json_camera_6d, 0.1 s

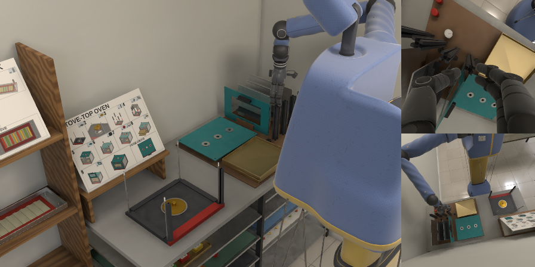R 379 -167 2487, 3 84 54, -34 51 -79, 32, tips 0 -28 177, 15 26 178, -15 26 178. Base. Camera 1440, -2 -84 -54
{"arm": {"position": [0.379, -0.167, 2.487], "rotation": [0.940, 0.163, -0.299, -0.339, 0.513, -0.788], "gripper": 0.032, "thumb": [0.000, -0.028, 0.177], "index": [0.015, 0.026, 0.178], "middle": [-0.015, 0.026, 0.178]}, "base": [0.000, 0.000, 0.000]}

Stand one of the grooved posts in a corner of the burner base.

{"arm": {"position": [0.380, -0.152, 2.497], "rotation": [0.942, 0.161, -0.295, -0.335, 0.516, -0.788], "gripper": 0.032, "thumb": [0.000, -0.028, 0.177], "index": [0.015, 0.026, 0.179], "middle": [-0.015, 0.027, 0.178]}, "base": [0.000, 0.000, 0.000]}
